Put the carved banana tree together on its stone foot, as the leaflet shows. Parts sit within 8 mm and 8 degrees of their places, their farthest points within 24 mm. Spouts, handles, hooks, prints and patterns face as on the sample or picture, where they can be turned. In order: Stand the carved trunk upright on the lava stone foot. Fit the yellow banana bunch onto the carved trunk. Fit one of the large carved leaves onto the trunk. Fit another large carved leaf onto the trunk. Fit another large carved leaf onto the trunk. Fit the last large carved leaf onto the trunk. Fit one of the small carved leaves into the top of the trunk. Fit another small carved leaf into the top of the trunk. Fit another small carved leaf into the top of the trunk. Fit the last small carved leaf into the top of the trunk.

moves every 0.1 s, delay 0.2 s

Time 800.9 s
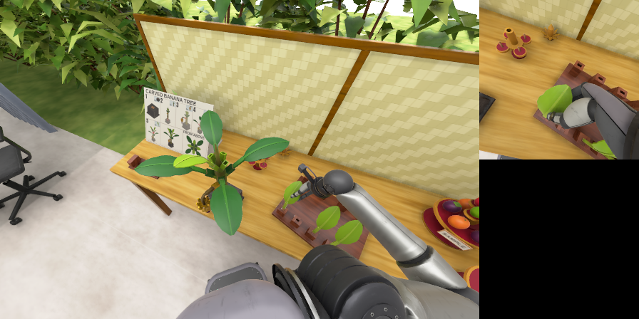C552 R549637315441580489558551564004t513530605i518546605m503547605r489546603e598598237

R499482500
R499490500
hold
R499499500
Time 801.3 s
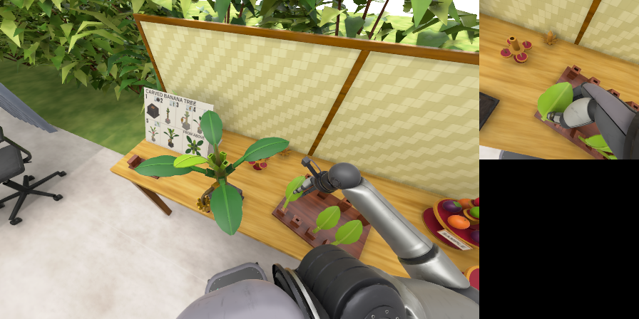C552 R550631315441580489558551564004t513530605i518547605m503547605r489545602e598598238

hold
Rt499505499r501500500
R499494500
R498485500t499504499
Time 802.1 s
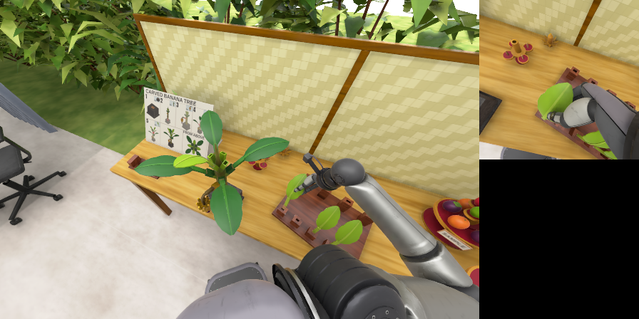C552 R549625315441580489558552563004t512531605i518547605m503547605r490545602e599597240

R474437498497492503500
R469436499496491504500
R466437503496490505500
R462439507495491506500
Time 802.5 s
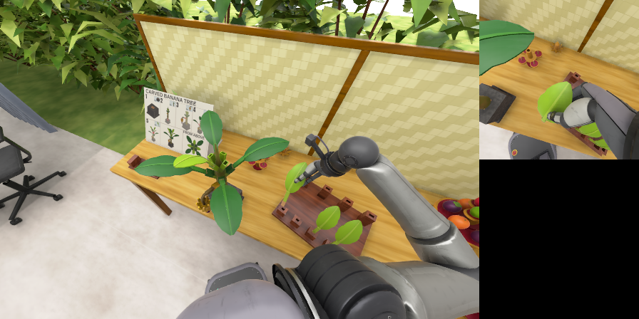C552 R542604314439577482551555566004t512531605i517547606m503547605r490545602e601589252

R459442514495491507500
R456446520495492508500
R454451527495493508500
R453456532496494508500t500503499
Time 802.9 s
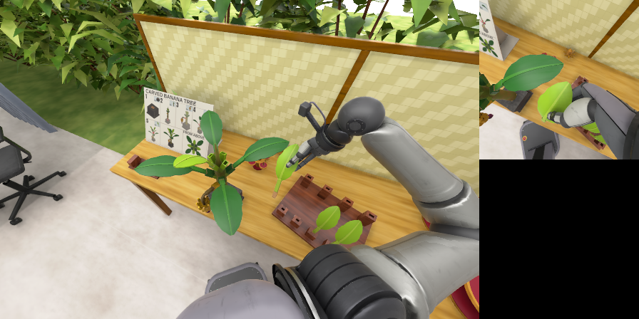C552 R532588316437573473541561568004t512531605i517547606m503547605r490545602e601577264

R453460537497494507500
R453463541497495506500
R453466544497496505500
R454468547
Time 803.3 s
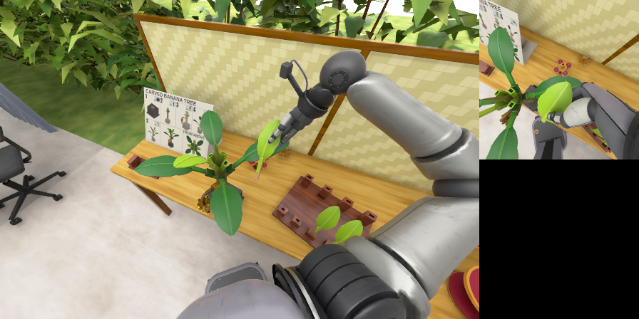C552 R515572327434565464530568567004t512531605i517547606m503547605r490545602e591554280

R456474545499499502500
R459482541499500501500
R465493531
R474504518
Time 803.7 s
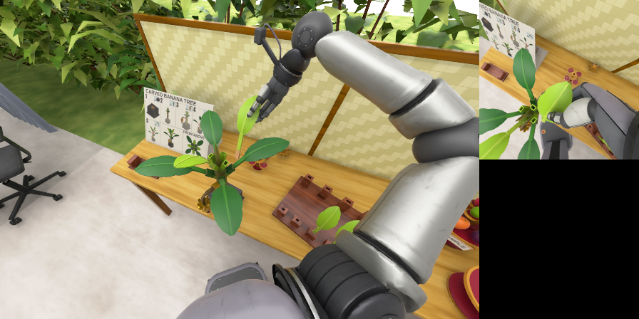C552 R503564340433563461527570566004t512531605i517547606m503547605r490545602e580543288

R484509507
hold
hold
hold
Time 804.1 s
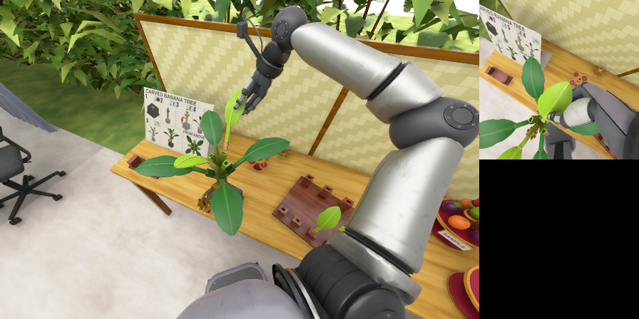C552 R495564346432562460527571565004t512531605i517547606m503547605r490545602e570539294

hold
R499500499
hold
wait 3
R499499498
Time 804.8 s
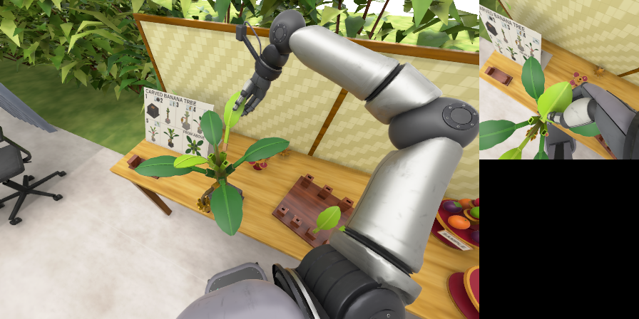C552 R495565346432562461527571566004t512531605i517547606m503547605r490545602e570539294

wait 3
R499500498502501500500
R498501497504502500500
R498502496505503500500
R498502496503502500500
R498502497
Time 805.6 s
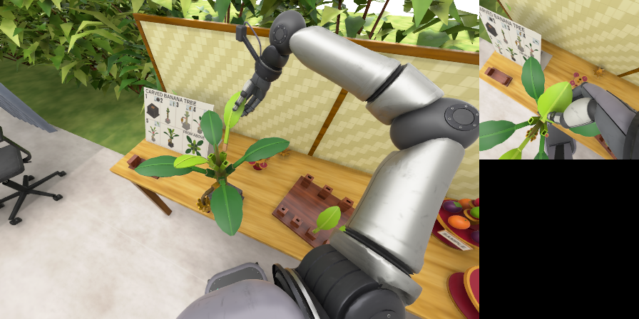C552 R495566346432563463528569567004t512531605i517547606m503547605r490545602e572539293

R498503498
R498504498
R498505497
R498505497
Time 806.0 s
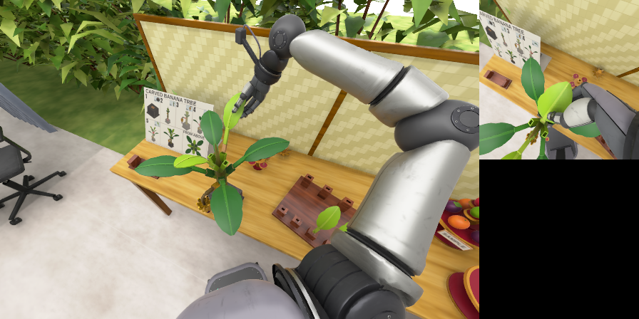C552 R495566345431564465529568568004t512531605i517547606m503547605r490545602e572540293

R498505497
hold
hold
hold
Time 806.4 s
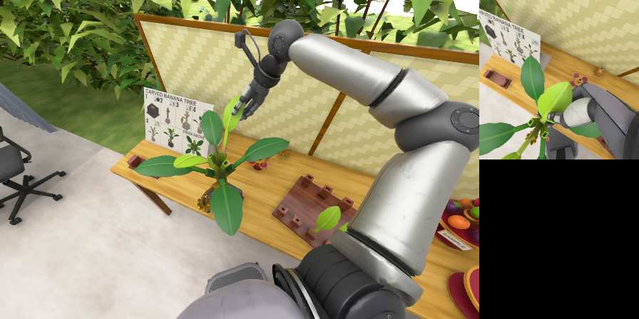C552 R494568345431564465529568568004t512531605i517547606m503547605r490545602e573540293

hold
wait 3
R497500496501500499500t500508498i500495498m500498499
R496501494t501513496i500492497m500496499r500499499
R495503492501500498500t502518493i500490496m500495498r500498499
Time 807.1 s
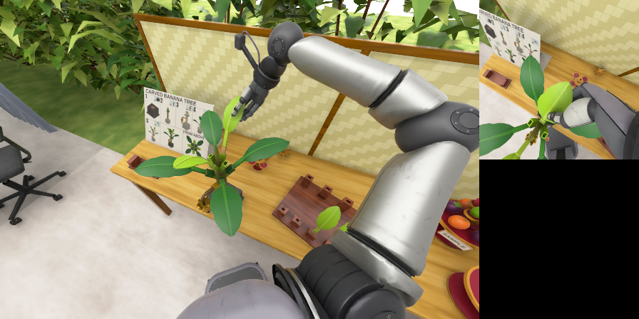C552 R494569345431564465529568568004t512531605i517547606m503547605r490545602e573540293

R495505492
R495508493t501518493i499489496e502505501
R495510494m501495497
R496511495
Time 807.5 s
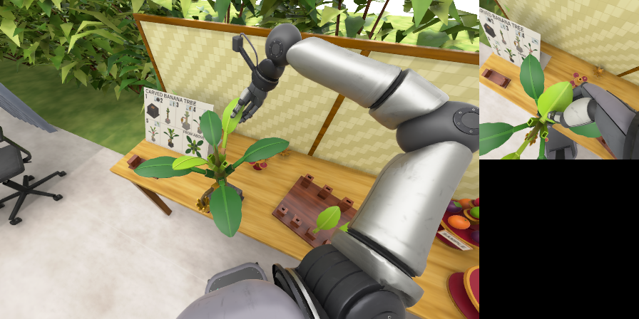C552 R493570343432565466530567568001t513532605i518546606m503546605r490545602e573540293

R496511495
R496511495
R496511495
R497508496
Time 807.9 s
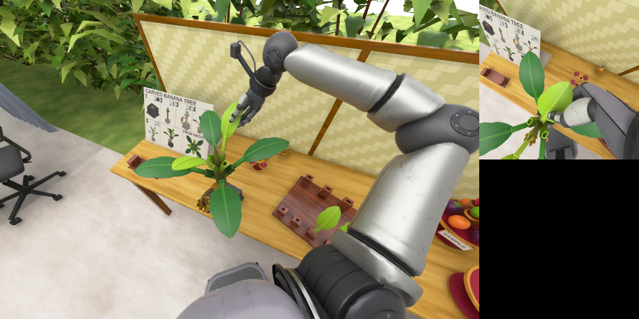C552 R492573342432565466530567568001t513532605i518546606m504545605r490545602e574541293

hold
hold
hold
hold
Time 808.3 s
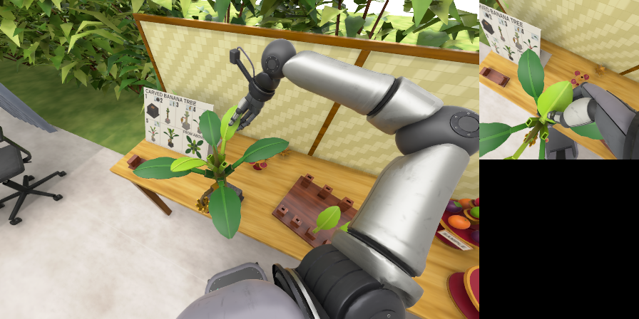C552 R492575341432565466530567568001t513532605i518546606m504545604r490544602e574542293

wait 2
R498502499t500509497i499495498m500498499
R499501500499499499500t499500500i500499500m500499500r500499500
R499500501t500499500i500502500m500502500r500502500
R501499501t500498500i500503500m500503500r500504500
R510497500500499500500t500497500i500504500m500505500r500505500
R520494498t500493499i500509499m500508500r500508500
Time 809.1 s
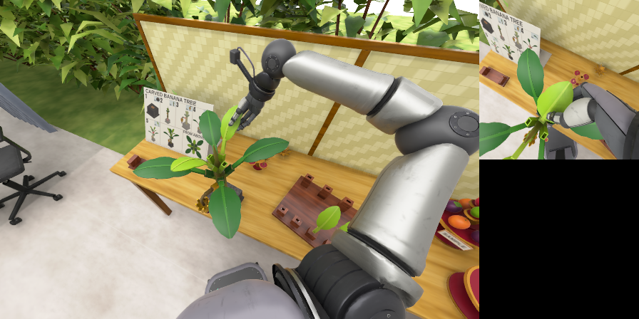C552 R492575341433565465530567568004t513529605i518547606m504546604r490544602e574542293

R531492496t500492500i500510500m500509501r500509500
R538491495i500507500r500509501
R544491496t500497500
R549494499501499499500m499502500
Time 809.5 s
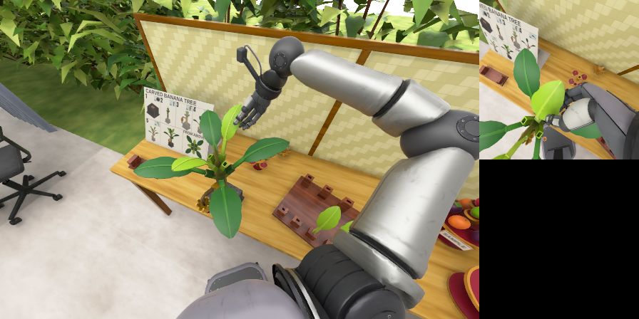C552 R499573341433565465529567568021t513523605i518557605m504555605r490554602e579544290

R553502509502497498500
R556512519504496497500e517520490
R554525528505495497500e513522495
R550535532505496497500
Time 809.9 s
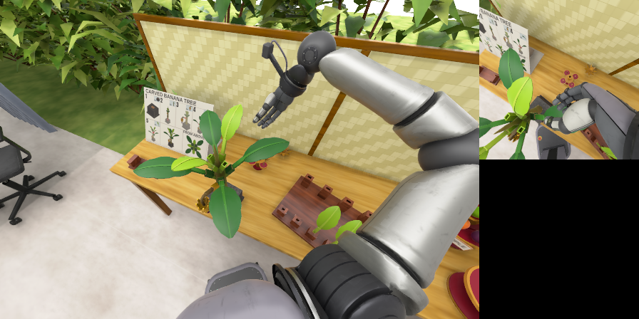C552 R512572341433566465529566569024t513521605i518558606m503558605r490558602e585547286

R546546528505497498500
R542553521504497499500
R539559509504498499500
R536562498503497499500
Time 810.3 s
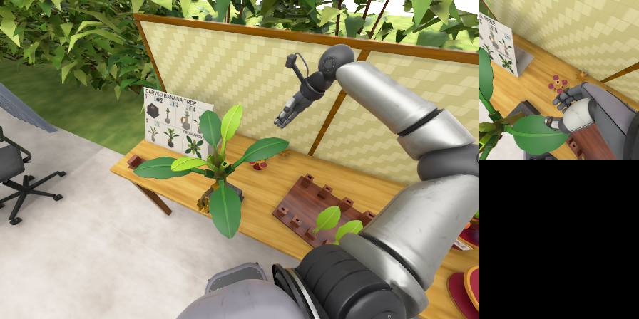C552 R529581351437569465527562574024t513521605i518558606m503558605r490558602e588554284

R532563488503497497500
R529562479502495495500
R527558470501495492500
R527554463500494488500
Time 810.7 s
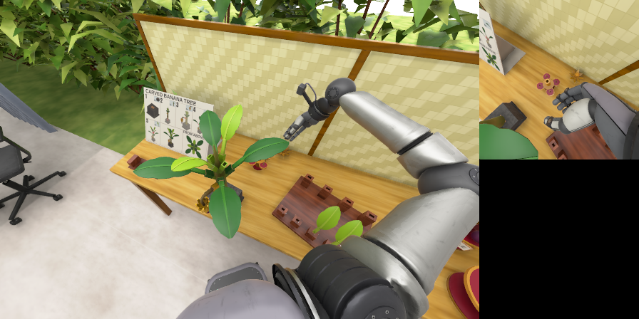C552 R542603351439571465525559577024t513521605i518558606m503558605r490558602e595565278

R528546455497495484500
R529539449494495481500
R531531445492497479500
R532526443491498478500
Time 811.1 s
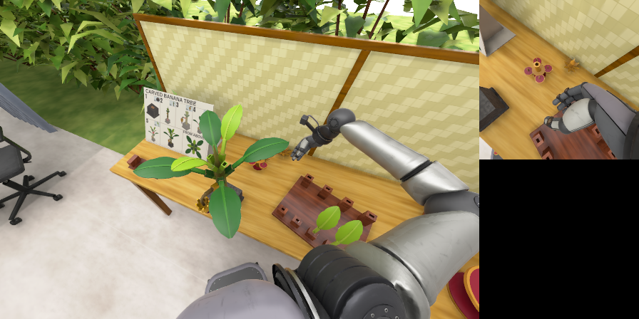C552 R552621340451578461528556578024t513521605i518558606m503558605r490558602e599574268

R532522441490499477500
R532519440489500477500
R533516439488501477500
R533515440488501478500
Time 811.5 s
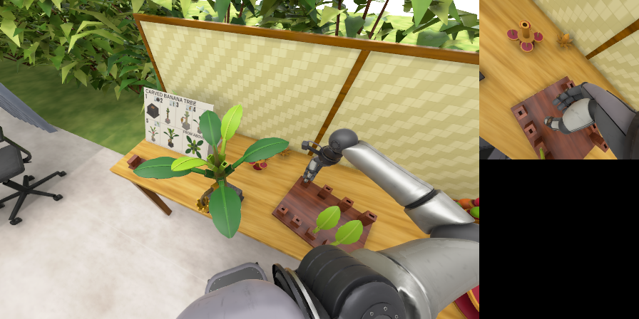C552 R563630322471583453539555573024t513521605i518558606m503558605r490558602e602583256

R530514444490501480500
R527512450491501484500
R521510460494500489500
R515507470496500493500e499497474
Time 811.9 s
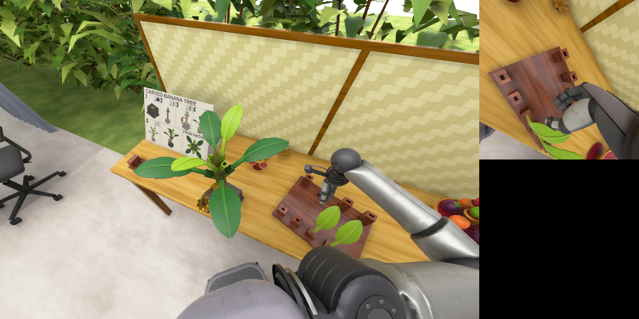C552 R573634305488582444551553567024t513521605i518558606m503558605r490558602e602586246

R509505482e499496484
Re500495492
hold
hold
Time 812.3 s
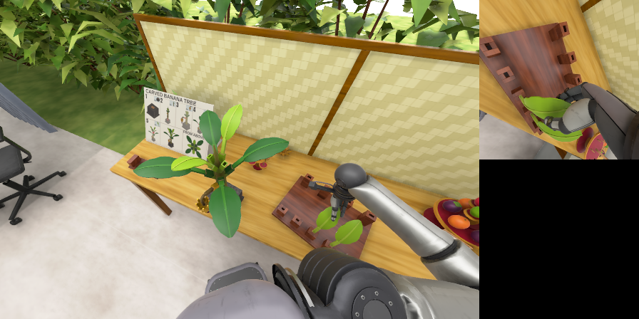C552 R579637294496580440557551564024t513521605i518558606m503558605r490558602e602586236

hold
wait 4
R498499501
R498499502
hold
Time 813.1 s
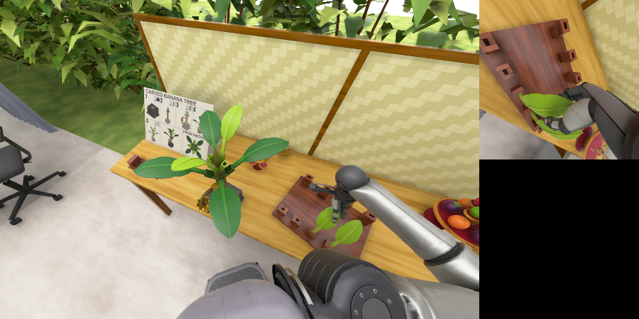C552 R580637293496580440557551564024t513521605i518558606m503558605r490558602e602586236

hold
hold
hold
R504502493
R508505485499500500500
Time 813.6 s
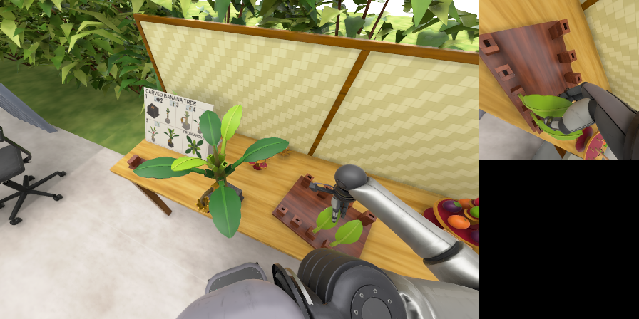C552 R580637294496580440557551564024t513521605i518558606m503558605r490558602e602585237

R513508477
R514510473t500505500i500495500m500496500r500495500
R513509474t500506500i500494500m500495500r500494500e493496469
R510508478i500494500r500494500e495490475
